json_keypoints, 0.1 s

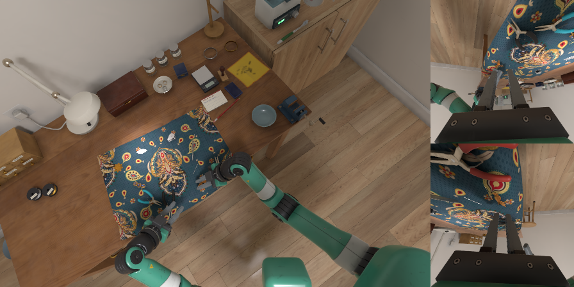R 550 -58 796, 39 56 -73, -82 57 0, 14. L 544 57 853, 17 -65 -74, 97 25 0, 24. Base. Camera 353 -63 1697, 28 -17 -95, -74 -66 -10
{"right": {"points": [503.1, -125.5, 883.7, 563.8, -68.2, 795.8, 535.7, -48.7, 795.8]}, "left": {"points": [524.0, 134.6, 942.1, 565.5, 62.2, 853.1, 523.3, 51.3, 852.9]}, "base": [0.0, 0.0, 0.000]}

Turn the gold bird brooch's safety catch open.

{"right": {"points": [518.3, -158.8, 894.3, 565.5, -96.4, 801.7, 534.4, -82.1, 801.8]}, "left": {"points": [524.0, 134.8, 941.8, 565.4, 62.4, 852.8, 523.1, 51.5, 852.7]}, "base": [0.0, 0.2, 0.000]}
